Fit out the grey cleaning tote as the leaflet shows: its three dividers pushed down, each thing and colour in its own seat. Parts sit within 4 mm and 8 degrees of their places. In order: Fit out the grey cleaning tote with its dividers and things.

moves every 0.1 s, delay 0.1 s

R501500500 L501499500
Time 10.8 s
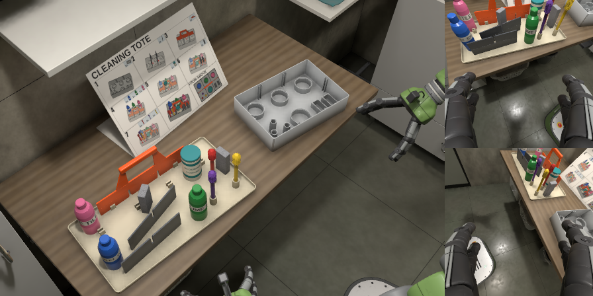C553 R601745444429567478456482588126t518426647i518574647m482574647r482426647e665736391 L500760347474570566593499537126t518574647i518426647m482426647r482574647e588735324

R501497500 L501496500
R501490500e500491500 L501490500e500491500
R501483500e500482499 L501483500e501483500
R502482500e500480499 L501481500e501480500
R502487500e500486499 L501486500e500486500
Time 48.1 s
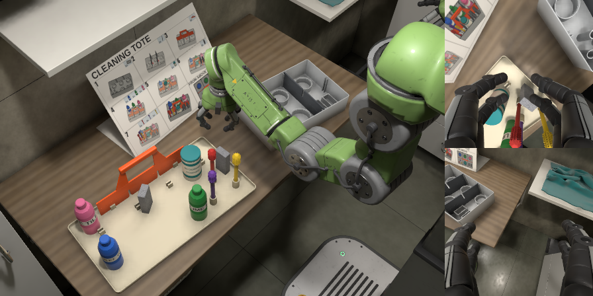C553 R645738550436567538536482592126t518426647i518574647m482574647r482426647e649730468 L493764467494599510598507483034t518525647i518475647m482475647r482525646e549718407

L454491473498518502500
L454491472498518503500
L455491473498518503500
L455492473498518503500
L455493473498518503500
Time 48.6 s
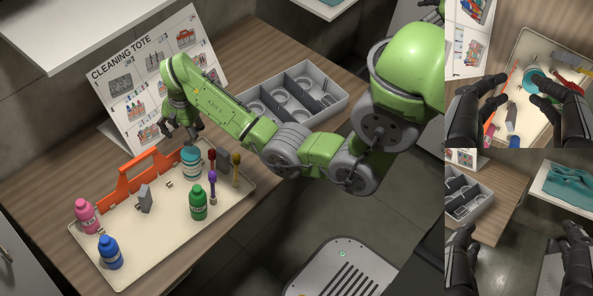C553 R645738550436567538536482592126t518426647i518574647m482574647r482426647e649730468 L468760453494599508587510451034t518525647i518475647m482475647r482525646e536714407

L456494474499518503500
L459496475499517503500
L464498478499515503500
L472502482499512502500
L481506488500508502500
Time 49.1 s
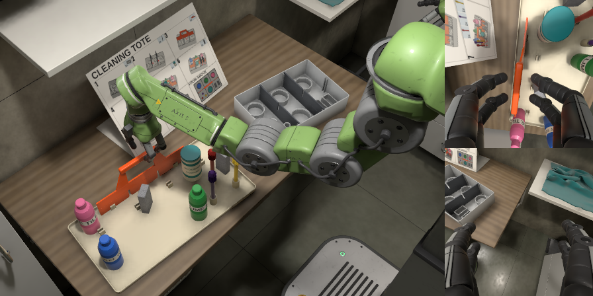C553 R645738550436567538536482592126t518426647i518574647m482574647r482426647e649730468 L448759441493599509569511428034t518525647i518475647m482475647r482525646e522708405

L489507493500504502500
L496504497500502501500
hold
hold
hold
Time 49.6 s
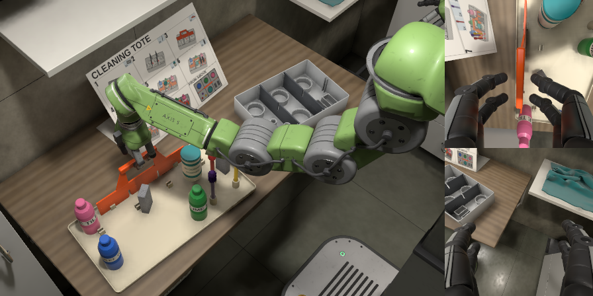C553 R645738550436567538536482592126t518426647i518574647m482574647r482426647e649730468 L444761439492599509565512425034t518525647i518475647m482475647r482525646e520708404

L501500499
hold
L502500499
L502500500
hold
hold
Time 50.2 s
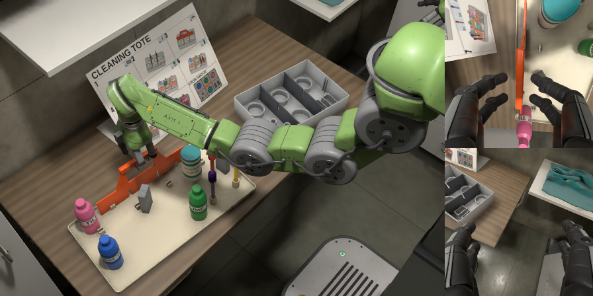C553 R645738550436567538536482592126t518426647i518574647m482574647r482426647e649730468 L445762439492599509565512425034t518525647i518475647m482475647r482525646e521708404

Re499495498 L501506500e501495500
L500512500e502497500
L500513500
L501512499
L501506499
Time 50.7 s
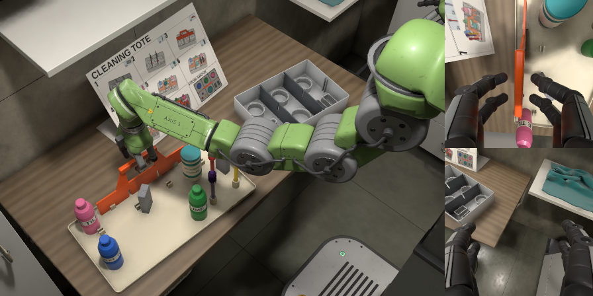C553 R645738550436567538536482592126t518426647i518574647m482574647r482426647e649729467 L445767440492599509565512425034t518525647i518475647m482475647r482525646e521708404

L501502499
hold
Lt500497500i500503500m500503500r500498500
Lt500491500i500509500m500508500r500492500
Lt500488500i500512500m500512500r500489500
Lt500489500i500512500m500512500r500488500
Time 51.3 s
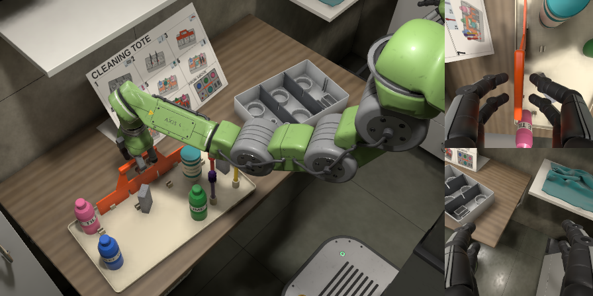C553 R645738550436567538536482592126t518426647i518574647m482574647r482426647e649729467 L445768439492599509565512425028t518521647i518478647m482478647r482523646e521708404

Lt500494500i500506500m500505500r500495500
Lt500499500i500501500r500495500
Lt500495498i500507497m500507497r500495498
Lt500488495i500517493m500516493r500486494
Lt500484492i500524488m500523489r500480490
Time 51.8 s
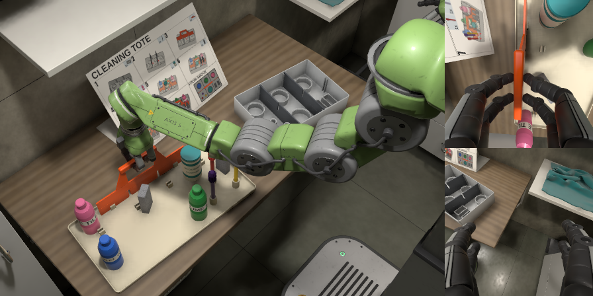C553 R645738550436567538536482592126t518426647i518574647m482574647r482426647e649729467 L445768439492599509565512425009t518512647i518487647m482487646r482512646e521708404

Li500522490m500521490r500481491
Lt500485493i500521490
Lt500485493i500522489m500521490r500481491
Lt500484492i500523488m500523489r500480490
hold
hold
Lt500483492i500524488r500479490
Lm500524488r500478489
L500498499
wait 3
L501491500
